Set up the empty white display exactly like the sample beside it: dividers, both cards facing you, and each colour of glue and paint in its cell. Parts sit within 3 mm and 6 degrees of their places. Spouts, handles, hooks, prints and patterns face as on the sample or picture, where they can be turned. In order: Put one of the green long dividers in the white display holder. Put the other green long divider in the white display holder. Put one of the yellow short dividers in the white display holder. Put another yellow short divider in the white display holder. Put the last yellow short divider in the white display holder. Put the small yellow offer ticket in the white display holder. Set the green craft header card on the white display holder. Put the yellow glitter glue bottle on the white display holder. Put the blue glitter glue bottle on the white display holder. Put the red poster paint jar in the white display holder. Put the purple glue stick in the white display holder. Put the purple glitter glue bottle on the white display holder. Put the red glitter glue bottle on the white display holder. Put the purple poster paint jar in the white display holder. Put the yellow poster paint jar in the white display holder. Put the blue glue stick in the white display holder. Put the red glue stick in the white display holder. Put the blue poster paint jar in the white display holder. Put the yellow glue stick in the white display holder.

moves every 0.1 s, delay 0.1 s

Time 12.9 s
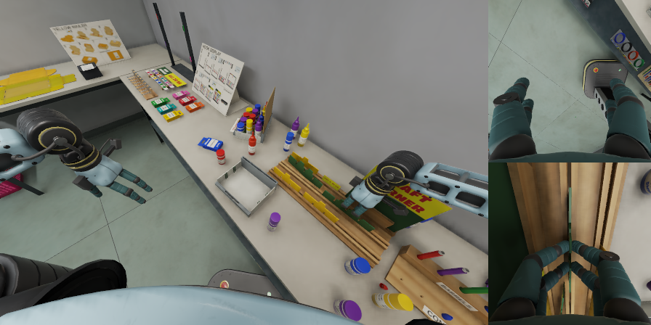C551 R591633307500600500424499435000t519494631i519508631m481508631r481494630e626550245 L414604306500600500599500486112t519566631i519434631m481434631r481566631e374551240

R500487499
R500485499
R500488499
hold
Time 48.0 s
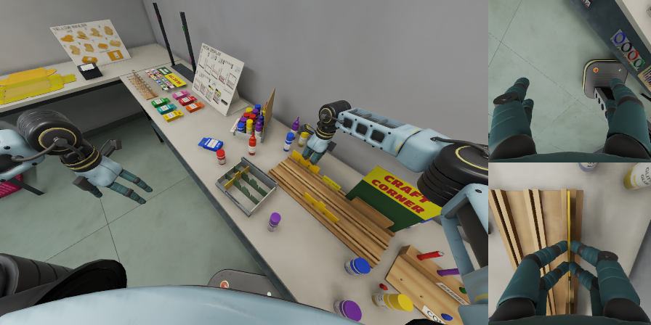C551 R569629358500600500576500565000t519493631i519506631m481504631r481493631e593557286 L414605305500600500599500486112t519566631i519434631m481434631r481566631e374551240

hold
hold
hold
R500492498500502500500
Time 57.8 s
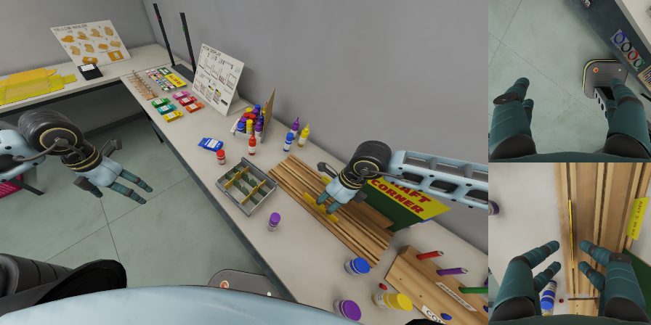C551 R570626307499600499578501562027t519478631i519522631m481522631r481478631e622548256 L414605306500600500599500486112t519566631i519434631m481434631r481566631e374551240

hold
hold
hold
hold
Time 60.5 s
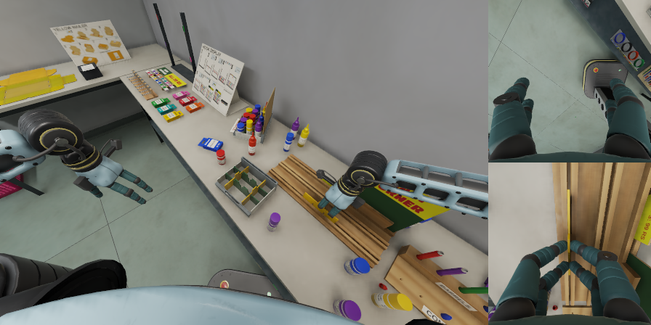C551 R572633306499600499576501565000t519491631i519508632m481506632r481493632e622551255 L414605306500600500599500486112t519566631i519434631m481434631r481566631e374551240

R500499499t500512494i500481489m500479488r500520489
R500497499
R500493499i500482490
R500489499
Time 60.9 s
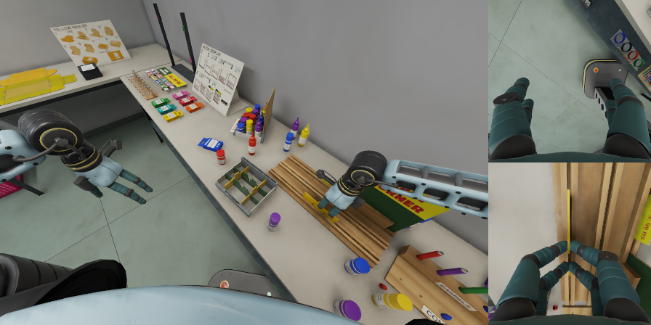C551 R572633306499600499576501565000t519492630i519506630m481504631r481493631e622551255 L414605306500600500599500486112t519566631i519434631m481434631r481566631e374551240

R500486499
R500486499
R500489499
R500493499
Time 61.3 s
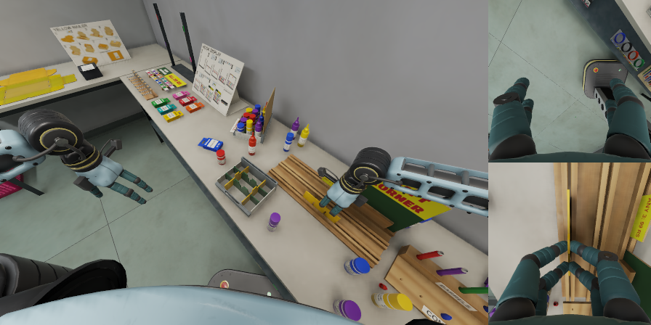C551 R572629306499600499576501565000t519492630i519506630m481504631r481493631e623550254 L414605306500600500599500486112t519566631i519434631m481434631r481566631e374551240

hold
hold
hold
R499492500500502500500
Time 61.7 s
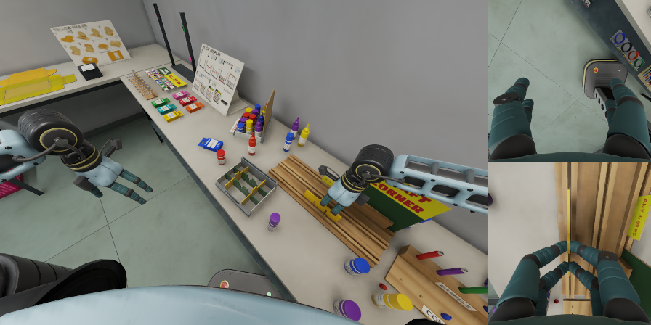C551 R572628306499600499576501565000t519492630i519506630m481504631r481493631e623549254 L414605306500600500599500486112t519566631i519434631m481434631r481566631e374551240

R496484501500504499500e499491502
R486476504500511499500
R475472507500517499500
R464475510500523500500
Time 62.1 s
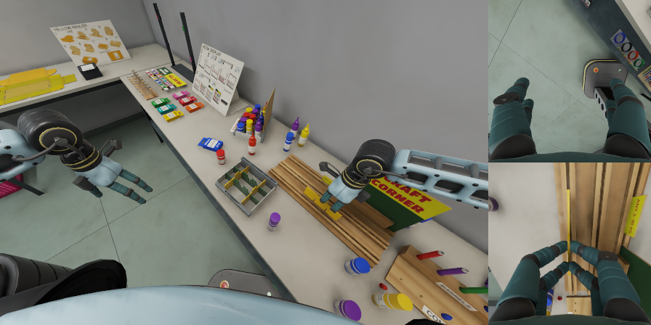C551 R570623307500600499580501560000t519492630i519506630m481504631r481493631e622547255 L414604306500600500599500486112t519566631i519434631m481434631r481566631e374551240

R458479512500526500500
R454485514500527500500
R452489514500527500500
R450493514500527500500e467491540
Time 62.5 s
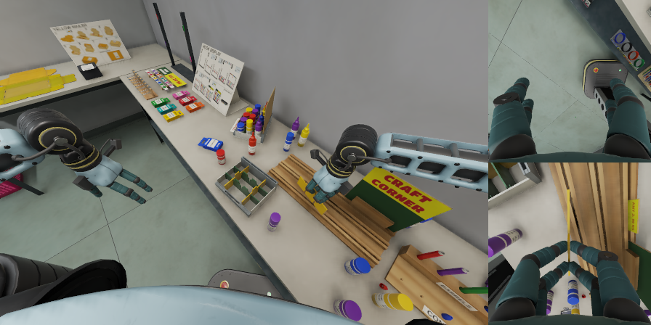C551 R557617311500600499593500538000t519492630i519506630m481504631r481493631e617544264 L414604306500600500599500486112t519566631i519434631m481434631r481566631e374551240

R450495514500527500500
R450495514500527500500
R450495515500528500500
R450496514501528500500
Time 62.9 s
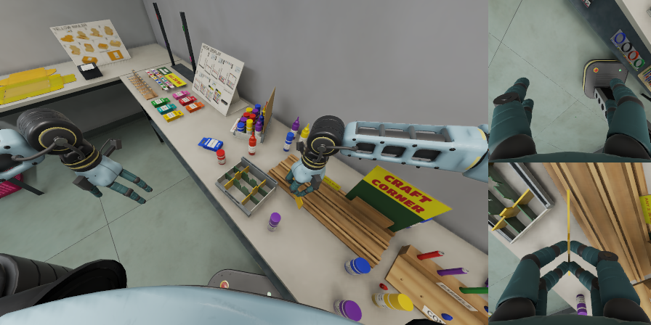C551 R542615315500600499599500510000t519492630i519506630m481504631r481493631e607541275 L414604306500600500599500486112t519566631i519434631m481434631r481566631e374551240

R450496514501528501500
R451496514501527501500
R451495514501527501500
R451496515501527500500
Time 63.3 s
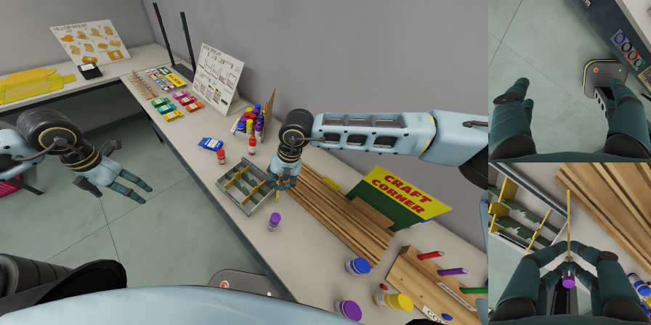C551 R527614320500600499598500481000t519492630i519506630m481504631r481493631e595541285 L414604305500600500599500486112t519566631i519434631m481434631r481566631e375551240

R450496515501527500500
R450499514500527500500
R451501514500527500500
R453507513501527500500
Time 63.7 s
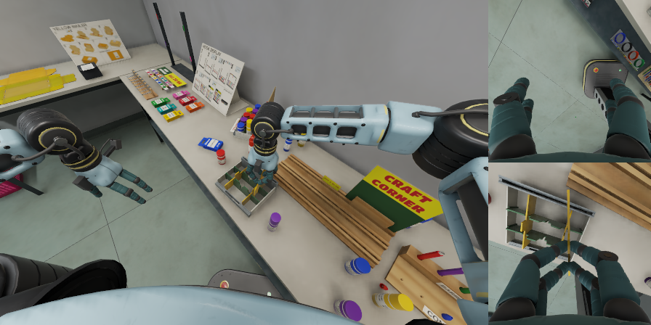C551 R512613325500600499589499455000t519492630i519506630m481504631r481493631e581542291 L414604305500600500599500486112t519566631i519434631m481434631r481566631e375551240

R457512513501526500500
R467518509501521500500e462509506
R478520506501514501500
R489517503501508501500
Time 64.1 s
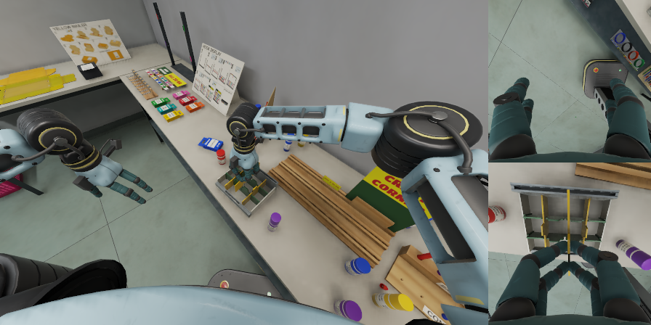C551 R500617329501600498575498433000t519492630i519506630m481504631r481493631e567544294 L414604305500600500599500486112t519566631i519434631m481434631r481566631e375551240

R496513501
hold
R500503499
hold
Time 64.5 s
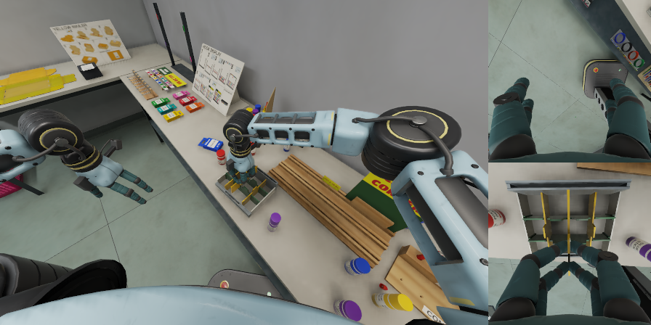C551 R497621329500600499571499430000t519492630i519506630m481504631r481493631e563547295 L414605305500600500599500486112t519566631i519434631m481434631r481566631e375551240

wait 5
R502499499
hold
hold
hold
hold
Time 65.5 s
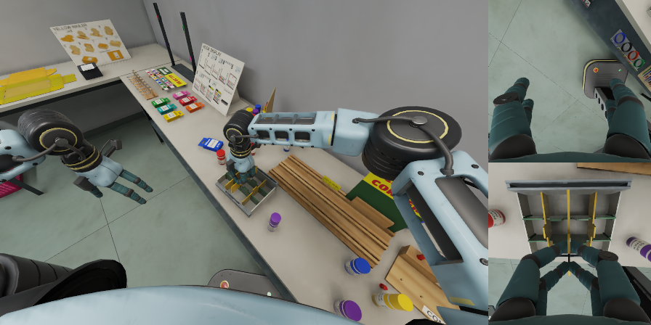C551 R498621329500600499571500430000t519492630i519506630m481504631r481493631e563547295 L414605305500600500599500486112t519566631i519434631m481434631r481566631e375551240

R502499499
R503500500501499499500
R504500501
R504502500
R503503500
R502505499
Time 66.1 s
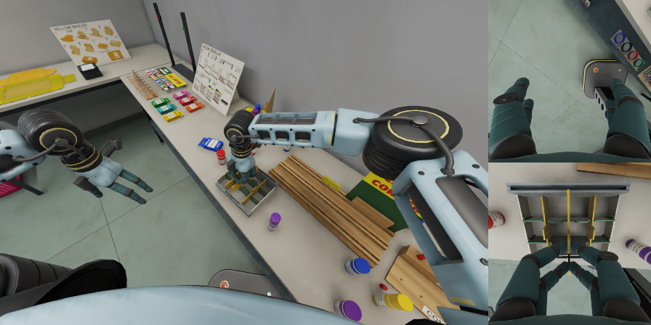C551 R498622330501600500572500430000t519492630i519506630m481504631r481493631e563547295 L414605305500600500599500486112t519566631i519434631m481434631r481566631e375551240

R501506499
R501507499
R501508499
R501508499
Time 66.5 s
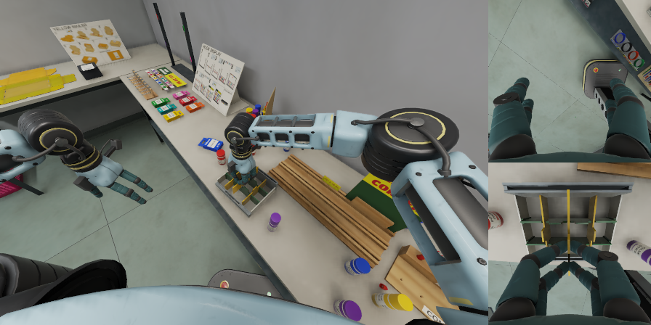C551 R499624330501600500572499430000t519492630i519506630m481504631r481493631e563547295 L414605305500600500599500486112t519566631i519434631m481434631r481566631e375551240

R500508499
R500507499
R500507499
R501507498
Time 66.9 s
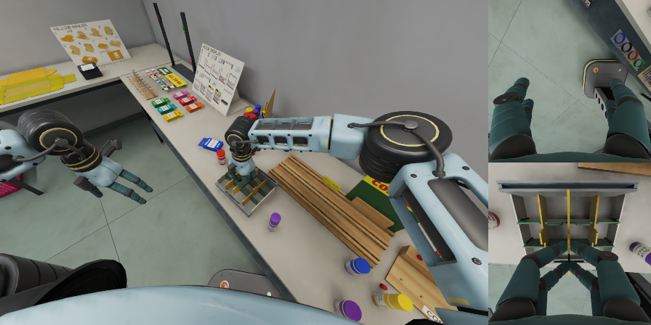C551 R499626330501600500572499430000t519492630i519506630m481504631r481493631e563549295 L414605305500600500599500486112t519566631i519434631m481434631r481566631e375551240

R501507498
R501507499
R501508499
R501508499
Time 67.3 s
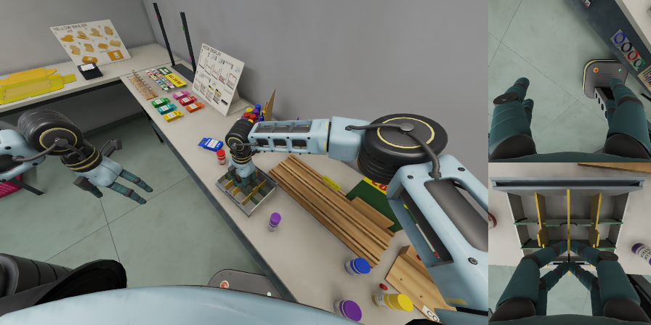C551 R498629330501600500572499430000t519492630i519506630m481504631r481493631e563550295 L414605305500600500599500486112t519566631i519434631m481434631r481566631e375551240

R501508499
R501499499
R500498498
hold
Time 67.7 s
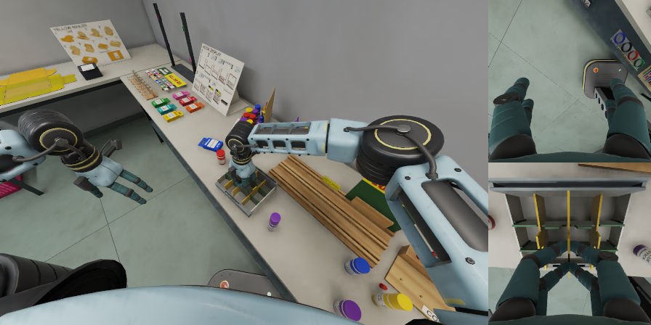C551 R499630330501600500572500430000t519492630i519506630m481503631r481494631e562551295 L414605306500600500599500486112t519566631i519434631m481434631r481566631e374551240

hold
hold
hold
R501495499
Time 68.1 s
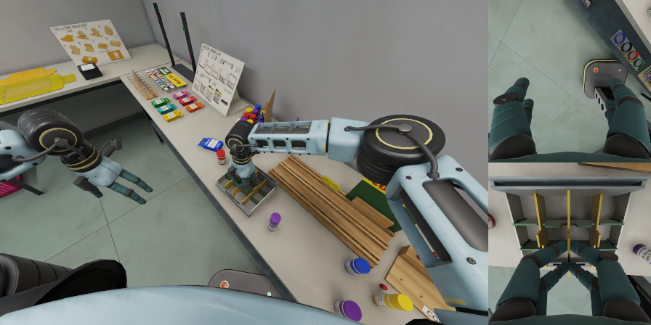C551 R499629330501600500572500430000t519492630i519506630m481504631r481494631e562550295 L414605305500600500599500486112t519566631i519434631m481434631r481566631e375551240

R501491499
R501485499
R501482499
R501482499
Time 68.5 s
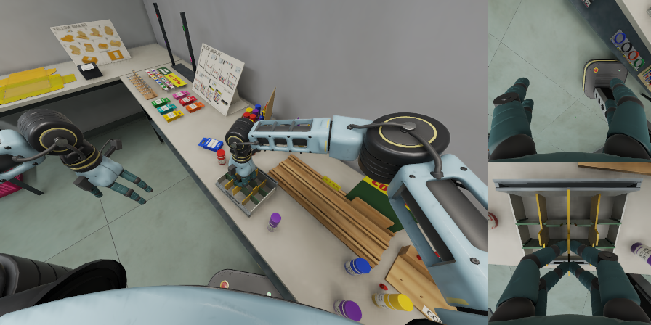C551 R499627330501600500572499430000t519492630i519506630m481504631r481494631e563549295 L414605305500600500599500486112t519566631i519434631m481434631r481566631e375551240

R500484499
R500488499
R501492499
hold
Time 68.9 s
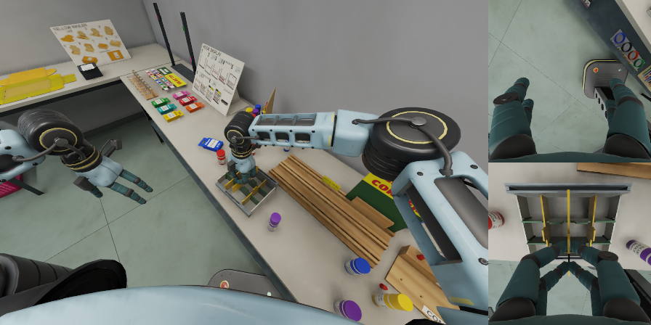C551 R499622330501600500572500430000t519492630i519506630m481504631r481494631e564547295 L414605305500600500599500486112t519566631i519434631m481434631r481566631e375551240

hold
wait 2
R500500499
R500501498
R500503498
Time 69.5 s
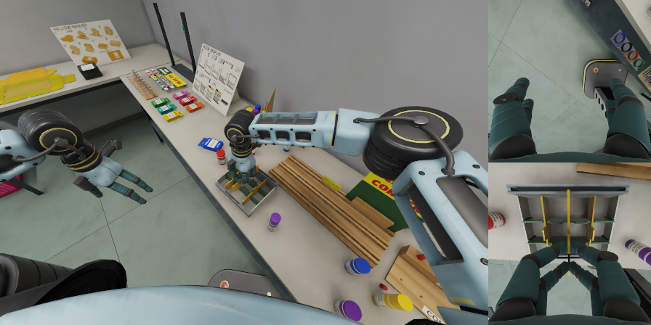C551 R499622330501600500572499430000t519492630i519506630m481504631r481494631e564547295 L414605305500600500599500486112t519566631i519434631m481434631r481566631e375551240

R500505498
R500507499
R501508499i500483491
R501508499
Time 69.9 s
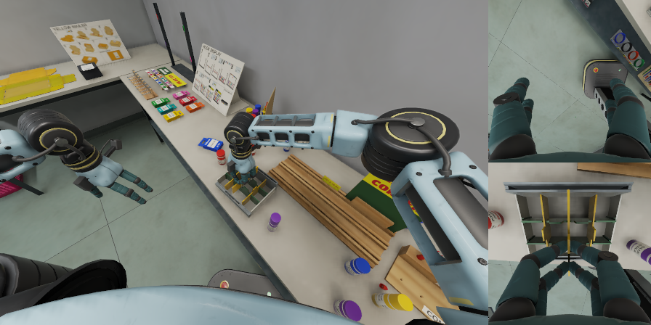C551 R498623330501600500572500430000t519492630i519506630m481504631r481494631e563547295 L414605305500600500599500486112t519566631i519434631m481434631r481566631e375551240

R501508498
R501507499
R501507499
R501507499
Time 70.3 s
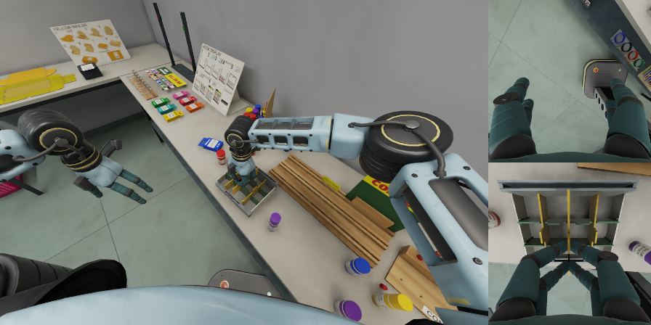C551 R498626330501600500572499430000t519492630i519506630m481504631r481494631e563549295 L414605305500600500599500486112t519566631i519434631m481434631r481566631e375551240

R500507499
R500507499
R501508499
R501508499
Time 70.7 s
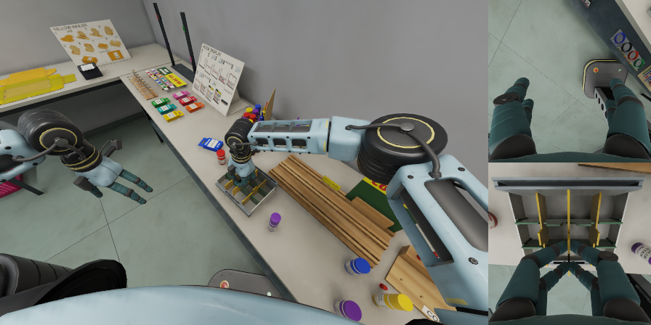C551 R498628330501600500572499430000t519492630i519506630m481504631r481494631e563550295 L414605305500600500599500486112t519566631i519434631m481434631r481566631e375551240

R501508499
R501507499
R501499498
hold
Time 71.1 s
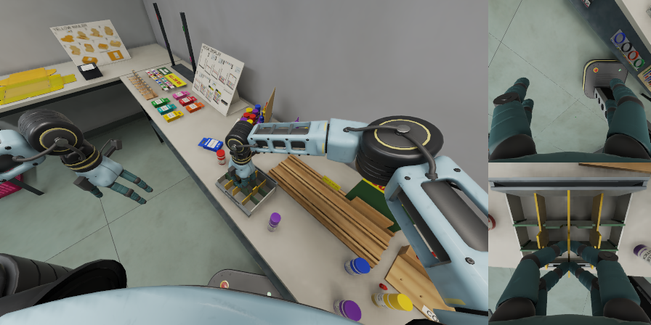C551 R498630330501600500572500430000t519492630i519506630m481503631r481494631e562551295 L414605305500600500599500486112t519566631i519434631m481434631r481566631e374551240

hold
hold
hold
hold
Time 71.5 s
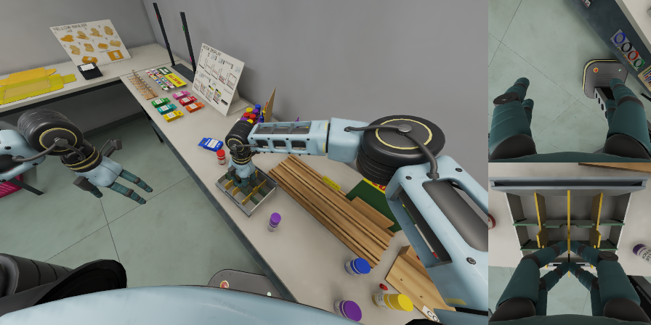C551 R498629330501600500572500430000t519492630i519506630m481504631r481493631e563551295 L414605305500600500599500486112t519566631i519434631m481434631r481566631e375551240

R500495499
R500490499
R500485499
R501482499
